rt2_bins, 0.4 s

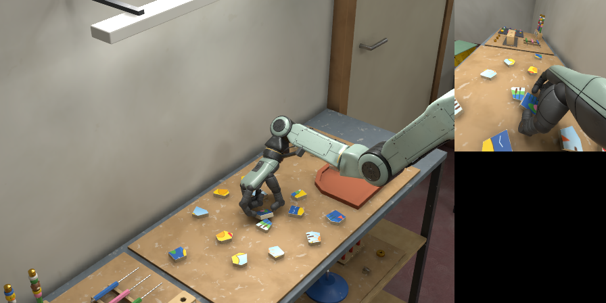R 601 134 29, -36 17 -92, 36 93 3, 30, tips 22 22 129, 22 90 132, 8 53 90, -13 48 80. Base. Camera -359 1302 1227, 58 -61 -54, -74 -68 -2

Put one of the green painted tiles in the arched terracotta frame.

0 126 129 123 128 128 128 202 128 130 128 129 125 127 128 128 128 128 128 128 128 128 128
